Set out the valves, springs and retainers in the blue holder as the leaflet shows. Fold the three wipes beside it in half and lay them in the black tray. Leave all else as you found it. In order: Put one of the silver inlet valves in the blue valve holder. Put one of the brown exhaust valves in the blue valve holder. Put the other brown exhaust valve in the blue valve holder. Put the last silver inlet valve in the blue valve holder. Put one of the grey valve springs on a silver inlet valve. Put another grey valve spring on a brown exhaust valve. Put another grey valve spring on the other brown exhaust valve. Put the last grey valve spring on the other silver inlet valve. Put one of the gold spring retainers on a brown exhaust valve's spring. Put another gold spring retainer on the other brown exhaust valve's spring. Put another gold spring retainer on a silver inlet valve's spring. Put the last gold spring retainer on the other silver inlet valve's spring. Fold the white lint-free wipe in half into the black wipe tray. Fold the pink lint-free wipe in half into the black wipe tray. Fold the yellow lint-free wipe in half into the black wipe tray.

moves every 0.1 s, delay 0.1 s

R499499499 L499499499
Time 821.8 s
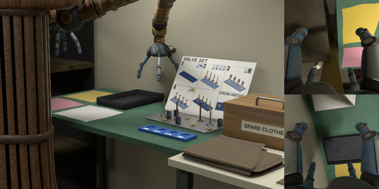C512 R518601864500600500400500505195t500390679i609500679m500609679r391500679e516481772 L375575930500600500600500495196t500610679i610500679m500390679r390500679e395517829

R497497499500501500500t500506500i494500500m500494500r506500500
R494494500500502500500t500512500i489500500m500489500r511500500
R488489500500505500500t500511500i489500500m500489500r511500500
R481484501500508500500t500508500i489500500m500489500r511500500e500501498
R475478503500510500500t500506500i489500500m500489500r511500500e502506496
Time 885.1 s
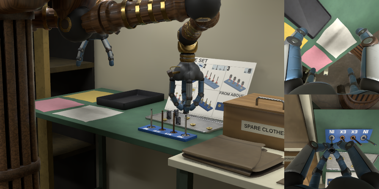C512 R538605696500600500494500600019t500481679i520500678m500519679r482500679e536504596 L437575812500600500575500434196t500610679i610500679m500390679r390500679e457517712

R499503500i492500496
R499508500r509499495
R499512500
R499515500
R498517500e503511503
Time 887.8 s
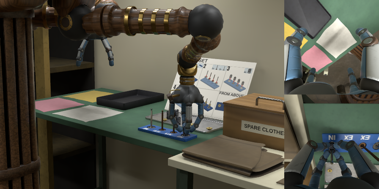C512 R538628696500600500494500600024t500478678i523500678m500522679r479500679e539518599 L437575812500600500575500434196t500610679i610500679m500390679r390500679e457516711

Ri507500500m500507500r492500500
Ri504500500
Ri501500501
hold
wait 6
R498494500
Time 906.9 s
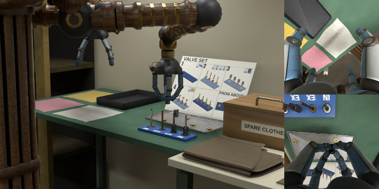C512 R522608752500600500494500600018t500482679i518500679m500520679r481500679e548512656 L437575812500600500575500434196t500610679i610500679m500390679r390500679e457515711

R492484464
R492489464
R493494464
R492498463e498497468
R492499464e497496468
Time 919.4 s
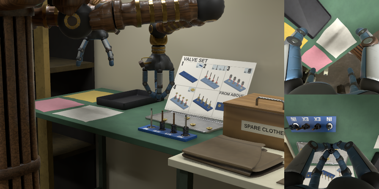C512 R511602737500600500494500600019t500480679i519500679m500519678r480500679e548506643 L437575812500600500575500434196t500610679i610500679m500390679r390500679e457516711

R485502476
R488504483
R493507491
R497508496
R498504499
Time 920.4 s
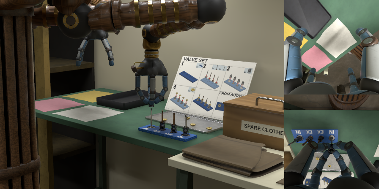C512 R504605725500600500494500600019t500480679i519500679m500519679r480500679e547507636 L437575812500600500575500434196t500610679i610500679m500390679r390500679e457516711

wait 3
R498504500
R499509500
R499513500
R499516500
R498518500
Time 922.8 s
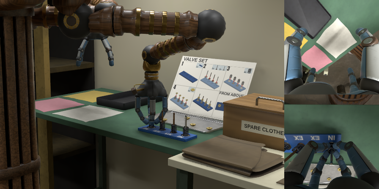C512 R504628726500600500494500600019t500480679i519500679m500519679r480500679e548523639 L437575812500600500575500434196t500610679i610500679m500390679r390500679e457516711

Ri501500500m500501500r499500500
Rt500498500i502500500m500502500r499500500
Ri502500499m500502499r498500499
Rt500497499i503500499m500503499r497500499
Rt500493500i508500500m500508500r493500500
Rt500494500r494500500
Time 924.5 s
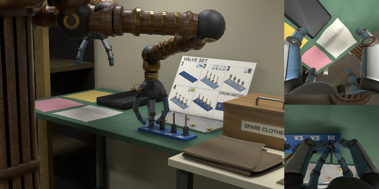C512 R504627726500600500494500600037t500472679i529500679m500529679r472500679e548522638 L437575812500600500575500434196t500610679i610500679m500390679r390500679e457516711

R498481500t500501499i498500499m500498499r501500499
R498475500t500499501i501500501m500501501r499500501e500482498
R499471500
R499471500t500499501m500502501
R499471500
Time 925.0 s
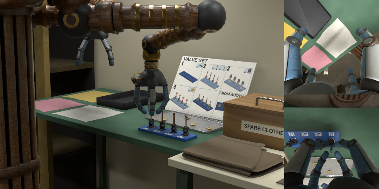C512 R504613726500600500494500600035t500472679i527500679m500527679r472500679e548513637 L437575812500600500575500434196t500610679i610500679m500390679r390500679e457516711

R501472502
R510480511e499488505
R519489521e500494511
R525495528e501500515
R529498530e501504517
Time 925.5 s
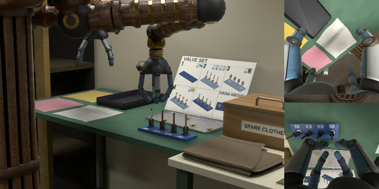C512 R510604732500600500494500600036t500472679i527500679m500527679r472500679e548507638 L437575812500600500575500434196t500610679i610500679m500390679r390500679e457516711

R530499531e501504518
R530500530e500505521
R528502529e500507521
R526506527e500511520
R523510524e500513518
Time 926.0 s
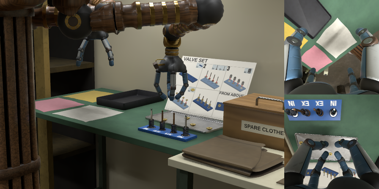C512 R528605749499600499494501600036t500472679i527500679m500528679r472500679e548510649 L437575812500600500575500434196t500610679i610500679m500390679r390500679e457516711

R520514521e499513519
R519517519e499515517
R518518518e498516517
R518518518e498514519
R517519518
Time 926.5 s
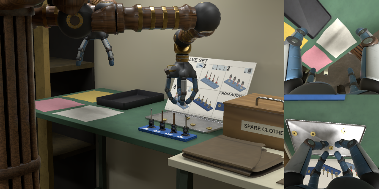C512 R540615760499600499494501600036t500472679i527500679m500528679r472500679e547516659 L437575812500600500575500434196t500610679i610500679m500390679r390500679e457516711

R514516516
R509518511
R506516507
R503516503
R500516501e498511506
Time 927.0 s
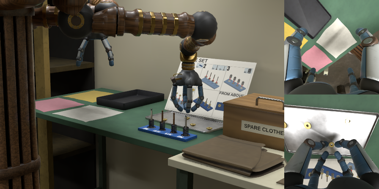C512 R547624767499600499494501600036t500472679i527500679m500528679r472500679e546524667 L437575812500600500575500434196t500610679i610500679m500390679r390500679e457516711

R498516500e498510505
R498513500e498509504
R498510499e499507502
R498505499
R499501500
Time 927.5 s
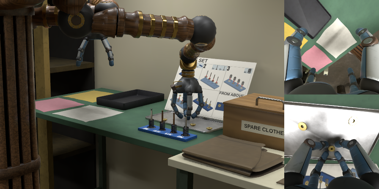C512 R547632767500600499494501600036t500472679i527500679m500528679r472500679e545528668 L437575812500600500575500434196t500610679i610500679m500390679r390500679e457516711

hold
R498499500
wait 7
R499500500
R499501501
R499501501
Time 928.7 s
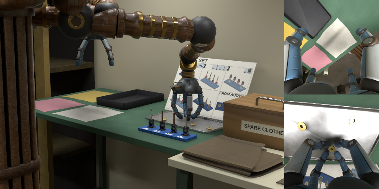C512 R547633767500600500494500600036t500472679i527500679m500528679r472500679e545529668 L437575812500600500575500434196t500610679i610500679m500390679r390500679e457516711

R499501500
R499501500r500501500
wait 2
Rt500505500i495500500m500496500r505500500
hold
Rt500505500i495500500m500495500r505500500
Rt500505500i495500500m500495500r505500500
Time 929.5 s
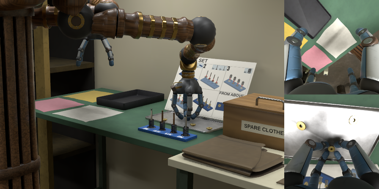C512 R547633768500600500494500600028t500476679i524500679m500524679r476500679e545529669 L437575812500600500575500434196t500610679i610500679m500390679r390500679e457516711

Rt500505500i495500500m500495500r505500500
Rt500505500i495500500m500495500r505500500
Rt500501499i499500499m500499499r502500499
Rt500504498i494500497m500494497r506500497
Rt500506496i491500495m500491495r509500495
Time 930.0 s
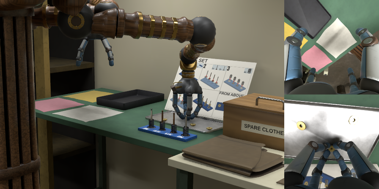C512 R547633768500600500494500600020t500480679i520500679m500520679r480500679e545529669 L437575812500600500575500434196t500610679i610500679m500390679r390500679e457516711

hold
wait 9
R499499499
R499497499
R498496500
R498496500t500502499i495500497m500496498r505500497
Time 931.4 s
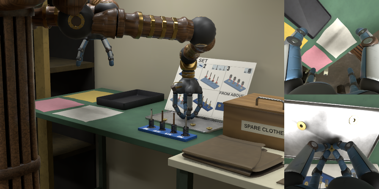C512 R547632767500600500494500600015t500483677i518500678m500518677r483500678e545529668 L437575812500600500575500434196t500610679i610500679m500390679r390500679e457516711

R499496500t500501500i497500498m500498499r503500498
R499494500i496500498m500497499r504500498
R498494499
R498495499
R499497500
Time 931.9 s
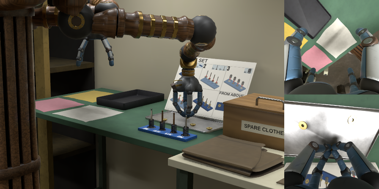C512 R547630767500600500494500600008t500486676i515499676m500514676r485499676e546528668 L437575812500600500575500434196t500610679i610500679m500390679r390500679e457516711

Rr504501498
hold
hold
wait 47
R499496500
R499493500
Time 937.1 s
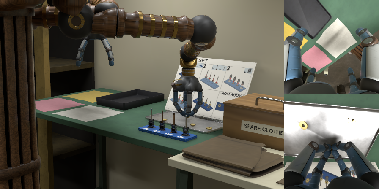C512 R547629768500600500494500600008t500486676i515499676m500513676r485499676e546528668 L437575812500600500575500434196t500610679i610500679m500390679r390500679e457516711

R498488499
R498484499
R498481498e500490500
R496481496e501489498
R493483492e502491493
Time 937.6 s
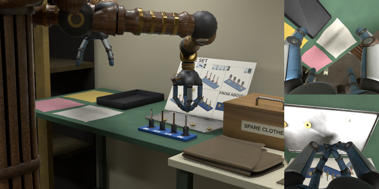C512 R547621767500600500494500600008t500486676i515499676m500513676r485499676e546522666 L437575812500600500575500434196t500610679i610500679m500390679r390500679e457515711

R490486487e502493489
R489483482e503489484
R486484478
R484486476
R485484476
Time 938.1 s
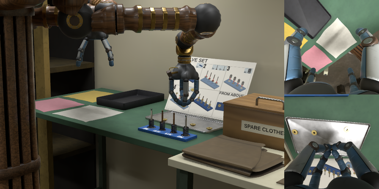C512 R540613756500600500494500600008t500486676i515499676m500513676r485499676e548516656 L437575812500600500575500434196t500610679i610500679m500390679r390500679e457516711

R485484477e501488482
R485484477
R484486476
R483488475
R483491475
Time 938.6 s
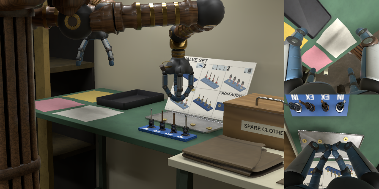C512 R533606744501600500494500600008t500486676i515499676m500513676r485499676e548511646 L437575812500600500575500434196t500610679i610500679m500390679r390500679e457516711

R484493475e499493482
R484495475e499495481
R484497475e499498480
R484499476e498497482
R484499476
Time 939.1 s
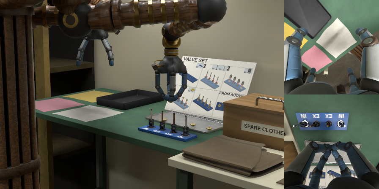C512 R524604729500600500494500600008t500486676i515499676m500513676r485499676e547506631 L437575812500600500575500434196t500610679i610500679m500390679r390500679e457516711

R483499475
R484499476
R487500480
R490501485
R492505490e499501496
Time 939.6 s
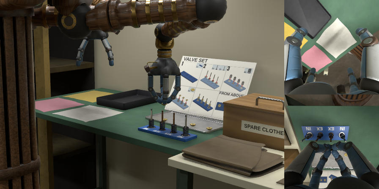C512 R517604718500600500494500600008t500486676i515499676m500513676r485499676e545506623 L437575812500600500575500434196t500610679i610500679m500390679r390500679e457516711

R495508494
R497507497
R498505499
hold
R499500500
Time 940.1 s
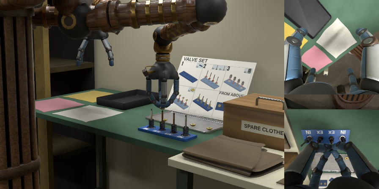C512 R515608716500600500494500600008t500486676i515499676m500513676r485499676e545507621 L437575812500600500575500434196t500610679i610500679m500390679r390500679e457516711

hold
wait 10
R498500500
R498501500
R498502500
R499502500
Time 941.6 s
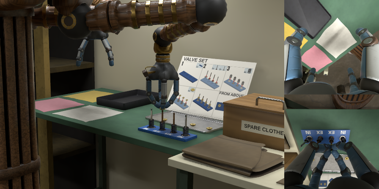C512 R515609716500600500494500600008t500486676i515499676m500513676r485499676e545508621 L437575812500600500575500434196t500610679i610500679m500390679r390500679e457516711

R499502500
R498502500
R498502500
R498503500
R499503500
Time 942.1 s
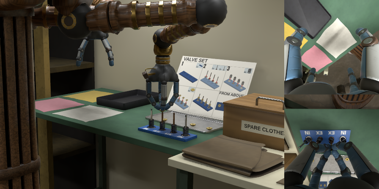C512 R515610716500600500494500600008t500486676i515499676m500513676r485499676e546509621 L437575812500600500575500434196t500610679i610500679m500390679r390500679e457516711

R499502500
R499502500
R498503500
R498502500
R498502500
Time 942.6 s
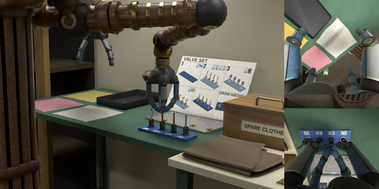C512 R515612716500600500494500600008t500486676i515499676m500513676r485499676e546511622 L437575812500600500575500434196t500610679i610500679m500390679r390500679e457516711

hold
hold
hold
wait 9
R499502499
R499505499
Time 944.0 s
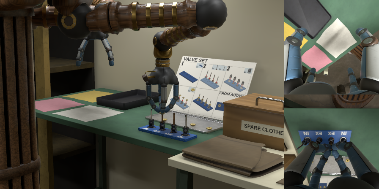C512 R515613716500600500494500600008t500486676i515499676m500513676r485499676e546512622 L437575812500600500575500434196t500610679i610500679m500390679r390500679e457516711

R499507500
R499508500
R499509500
R499509500e501505502
R499507500e501503501
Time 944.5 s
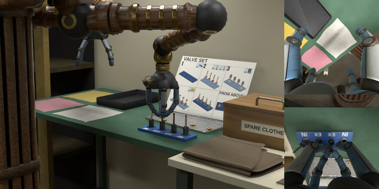C512 R515619716500600500494500600008t500486676i515499676m500513676r485499676e546515623 L437575812500600500575500434196t500610679i610500679m500390679r390500679e457516711

R498506500
R498505500
R499504500
R499503499
R498502499
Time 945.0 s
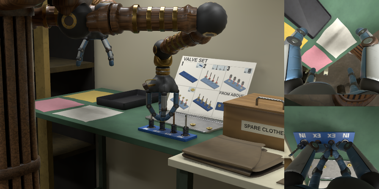C512 R515622716500600500494500600008t500486676i515499676m500513676r485499676e546517623 L437575812500600500575500434196t500610679i610500679m500390679r390500679e457516711

R498501500
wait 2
Rm500498499
Rt500497501i500501500m500502500r500501500
Rt500491502i508501501m500509502r493501501
Rt500487503i512501503m500514503r488501503
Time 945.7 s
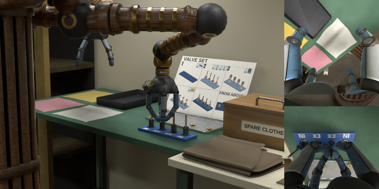C512 R515622716500600500494500600009t500485676i515500676m500514676r485500676e546517623 L437575812500600500575500434196t500610679i610500679m500390679r390500679e457516711

Rt500488502i512500502r488500502
Rt500494501
hold
hold
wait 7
R499495500
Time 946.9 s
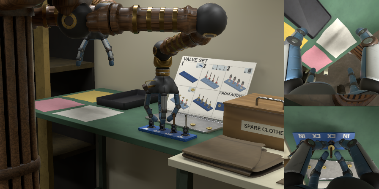C512 R515622716500600500494500600036t500472679i528500678m500527679r472500679e546517623 L437575812500600500575500434196t500610679i610500679m500390679r390500679e457516711

R499489500
R499482500
R498476500
R498473500e499481497
R500474500
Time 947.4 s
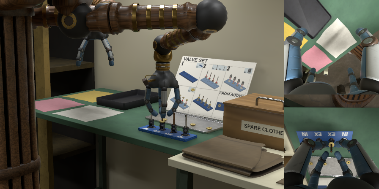C512 R515615716500600500494500600036t500472679i528500678m500527679r472500679e546513622 L437575812500600500575500434196t500610679i610500679m500390679r390500679e457516711

R505477504
R513482509
R523490516
R530497521e503503512
R532501522e503504516
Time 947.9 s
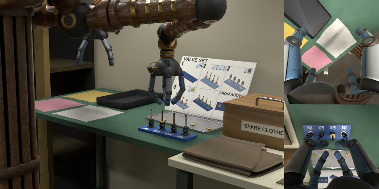C512 R524604721500600500494500600036t500472679i528500678m500527679r472500679e546507624 L437575812500600500575500434196t500610679i610500679m500390679r390500679e457516711

R532504522e503505517
R528508519
R523512515
R519516513
R518519513
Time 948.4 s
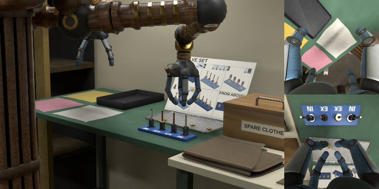C512 R540609731499600499494501600036t500472679i528500678m500527679r472500679e547512632 L437575812500600500575500434196t500610679i610500679m500390679r390500679e457516711

R517521512e502514515
R516521511
R512519509
R507517506
R504515503
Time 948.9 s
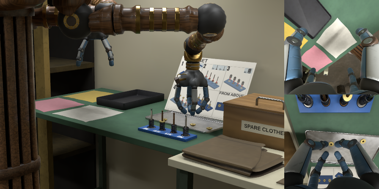C512 R549620737499600499494501600036t500472679i528500678m500527679r472500679e548518638 L437575812500600500575500434196t500610679i610500679m500390679r390500679e457516711

R501515501
R499515500
R498515500e500508505
R499513500
R499508500
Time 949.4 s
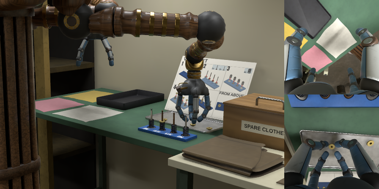C512 R550630738500600500494500600036t500472679i528500678m500527679r472500679e548524640 L437575812500600500575500434196t500610679i610500679m500390679r390500679e457516711

R498504499
hold
R499499500
hold
hold
hold
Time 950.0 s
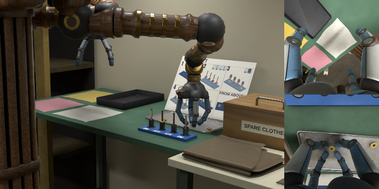C512 R550632738500600500494500600036t500472679i528500678m500527679r472500679e548525640 L437575812500600500575500434196t500610679i610500679m500390679r390500679e457516711

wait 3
R499500500
R499501500
R498502500
R498502500
hold
R499501500
hold
